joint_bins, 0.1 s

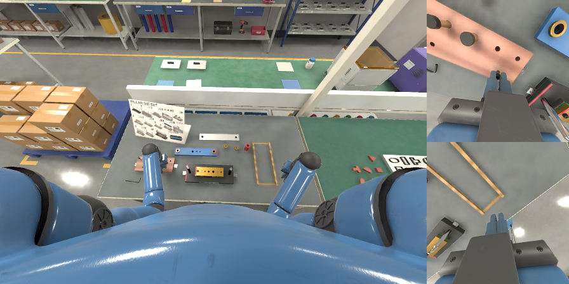R joints 35 -9 121 0 -111 0, 317 -382 178, 1 0 -100, -57 -82 0, 5. L joints 17 0 90 0 -90 -4, 418 320 59, 0 0 -100, 22 -97 0, 10. Torso joints 839. Base. Head 0 60. Camera 97 0 928, 50 0 -87, 0 -100 0

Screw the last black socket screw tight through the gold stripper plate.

128 128 128 128 128 128 20 128 128 128 128 128 128 0 128 128 128 128 128 128
